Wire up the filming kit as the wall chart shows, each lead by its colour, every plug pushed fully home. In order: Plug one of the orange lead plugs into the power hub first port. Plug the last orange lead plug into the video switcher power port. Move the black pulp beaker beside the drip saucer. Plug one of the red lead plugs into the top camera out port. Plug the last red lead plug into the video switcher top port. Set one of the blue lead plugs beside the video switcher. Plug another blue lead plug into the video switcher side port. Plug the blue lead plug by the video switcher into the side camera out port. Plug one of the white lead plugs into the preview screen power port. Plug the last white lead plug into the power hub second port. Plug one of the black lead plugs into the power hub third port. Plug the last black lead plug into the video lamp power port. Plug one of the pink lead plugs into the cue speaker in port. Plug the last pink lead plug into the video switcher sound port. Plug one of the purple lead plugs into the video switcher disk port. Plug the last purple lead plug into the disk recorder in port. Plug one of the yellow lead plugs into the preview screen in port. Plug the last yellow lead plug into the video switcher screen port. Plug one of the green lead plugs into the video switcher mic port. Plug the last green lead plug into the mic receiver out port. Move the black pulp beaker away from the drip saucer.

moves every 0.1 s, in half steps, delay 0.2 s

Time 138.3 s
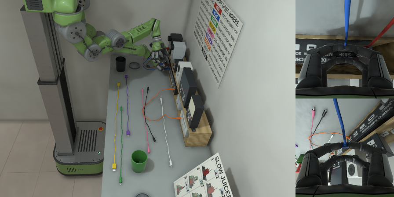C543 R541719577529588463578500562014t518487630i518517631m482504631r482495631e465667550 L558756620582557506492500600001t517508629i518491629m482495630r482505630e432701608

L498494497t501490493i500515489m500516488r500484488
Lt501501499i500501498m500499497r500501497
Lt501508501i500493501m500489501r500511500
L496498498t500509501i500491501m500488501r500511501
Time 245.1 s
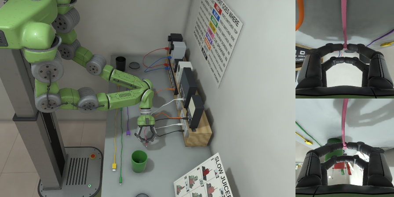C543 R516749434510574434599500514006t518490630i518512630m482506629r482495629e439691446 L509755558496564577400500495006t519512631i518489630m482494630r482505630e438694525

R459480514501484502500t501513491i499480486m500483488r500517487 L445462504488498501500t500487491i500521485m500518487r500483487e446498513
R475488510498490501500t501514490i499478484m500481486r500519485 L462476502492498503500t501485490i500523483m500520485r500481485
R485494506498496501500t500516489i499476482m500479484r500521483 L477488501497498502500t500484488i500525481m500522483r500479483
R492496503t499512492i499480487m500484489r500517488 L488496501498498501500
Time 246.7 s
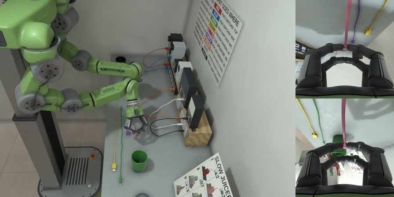C543 R507739440523577440593500536006t518490630i518512630m482506629r482495629e425690441 L496739557501574567400500501006t518512630i518489631m482494629r482505629e420692529

R562438516515474507500 L554430483497534499500
R557442517515476507500 L554428483499532498500
R546452514512480507500 L551430482499532498500
R536462510509484506500 L548434484498530501500
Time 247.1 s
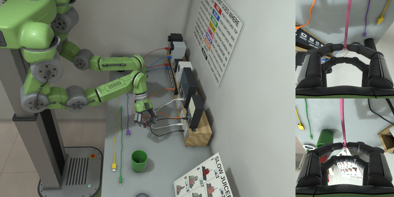C543 R520727444528584453586500552006t518490630i518512630m482506629r482495629e432686443 L507725554515576564403500523006t518512630i518489631m482494629r482505629e423689529

R523474506505490504500 L538446488498524501500
R513484505504494502500 L529458490499520498500
R504492502 L519470492499514498500
L511480495500508500500
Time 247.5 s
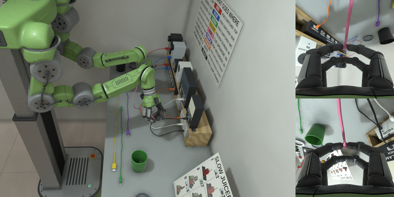C543 R528720447529588462579500561006t518490630i518512630m482506629r482495629e439681444 L518712550527576559410499543006t518512630i518489631m482494629r482505629e428686528

L503492498500504500500
hold
hold
hold
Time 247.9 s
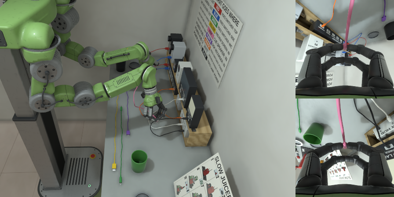C543 R529719447529588463578500562006t518490630i518512630m482506629r482495629e440681445 L521708549532576556413500549006t518512630i518489631m482494629r482505629e430685528

B502504500
B510514500
B519526500
B524534500
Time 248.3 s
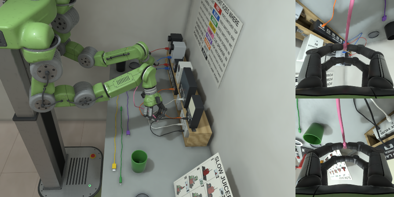C543 R529719448529588464578500562006t518490630i518512630m482506629r482495629e440681445 L521707550532576556413500550006t518512630i518489631m482494629r482505629e430685528

B523533500
B517523500
hold
hold
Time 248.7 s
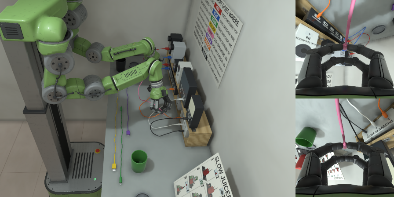C543 R539719463529588463578501562006t518490630i518512630m482506629r482495629e448681458 L531709565532577556413500549006t518512630i518489631m482494629r482505629e438685541

hold
hold
hold
hold
